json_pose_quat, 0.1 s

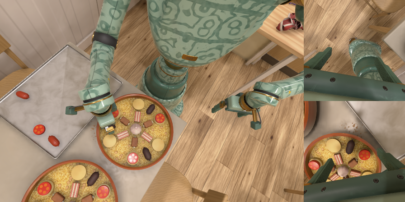R 404 -279 894, 0 0 -100, -84 -54 0, 110. L 302 217 890, 0 -1 -100, 0 -100 1, 110. Base. Camera 554 -181 1518, -36 10 -93, -12 98 15
{"right": {"position": [0.404, -0.279, 0.894], "rotation": [0.002, -0.876, 0.481, -0.002], "gripper": 0.110}, "left": {"position": [0.302, 0.217, 0.890], "rotation": [0.003, 1.000, 0.000, -0.002], "gripper": 0.110}, "base": [0.000, 0.000, 0.000]}

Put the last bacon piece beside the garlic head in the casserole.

{"right": {"position": [0.379, -0.324, 0.911], "rotation": [0.002, -0.876, 0.482, 0.002]}, "left": {"position": [0.301, 0.217, 0.890]}}
